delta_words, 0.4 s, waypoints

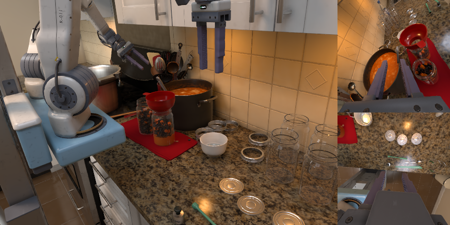R 87 148 578, 0 100 0, 58 0 -81, 40. L -138 271 1176, 71 54 -45, -70 47 -54, 30. Camera 600, -3 41 91, 100 8 0

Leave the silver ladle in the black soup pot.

done
